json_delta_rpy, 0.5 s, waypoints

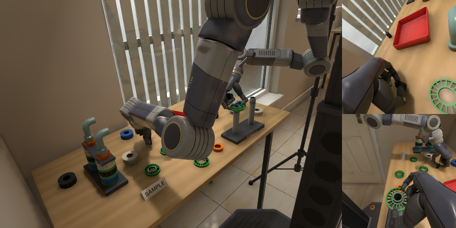R 230 -32 135, -58 16 -80, 26 97 0, 32, tips 17 15 111, 15 79 110, 6 45 63, -10 43 56, -22 42 51. L 464 246 14, 0 0 -100, -76 64 0, 4, tips 18 -32 106, 18 -59 108, 6 -44 64, -10 -40 58, -21 -40 52. Base. Camera -208 634 534, 70 -54 -46, -65 -76 -9

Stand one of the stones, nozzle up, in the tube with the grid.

{"right": {"position": {"x": 0.0, "y": 0.0, "z": -70.0}, "rotation": {"roll": -0.1, "pitch": -0.1, "yaw": -0.8}, "grip": 0.18, "thumb": {"thumb_x": -0.5, "thumb_y": 6.7, "thumb_z": -0.8}, "index": {"index_x": 0.9, "index_y": -7.4, "index_z": -0.8}, "middle": {"middle_x": 0.0, "middle_y": -0.5, "middle_z": 0.7}, "ring": {"ring_x": -0.1, "ring_y": 0.2, "ring_z": -0.1}, "little": {"little_x": 0.5, "little_y": -0.4, "little_z": 0.3}}, "left": {"position": {"x": -6.5, "y": -7.6, "z": 20.0}, "grip": 0.00, "thumb": {"thumb_x": 0.3, "thumb_y": -2.5, "thumb_z": -2.4}, "index": {"index_x": 1.0, "index_y": 5.6, "index_z": -2.9}, "middle": {"middle_x": 0.0, "middle_y": -1.0, "middle_z": -1.5}, "ring": {"ring_x": -0.4, "ring_y": -2.1, "ring_z": -1.7}, "little": {"little_x": 0.2, "little_y": -0.5, "little_z": -0.7}}, "base": {"forward": 0.0, "left": -0.1, "turn_left": 0.0}}
